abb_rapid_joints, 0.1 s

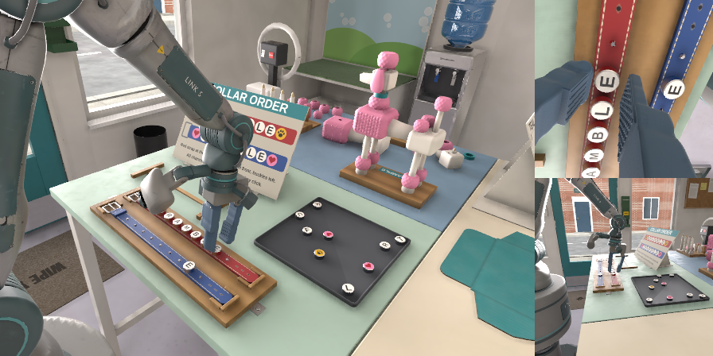R joints -1 16 122 1 51 -85, 417 12 873, -17 2 -98, -98 8 17, 28. Torso joints 67. Base. Camera 44 -446 1370, 66 56 -50, 66 -75 4
MoveAbsJ [-1.0,15.9,122.5,1.5,51.4,-85.2], vmax, fine, tool0;
g_MoveTo 28.4;
Set_torso [67.2];
Set_base [0.0,0.0,0.0];

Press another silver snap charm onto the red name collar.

MoveAbsJ [2.2,16.7,119.5,3.6,53.4,-76.3], vmax, fine, tool0;
Set_base [0.0,0.1,0.0];
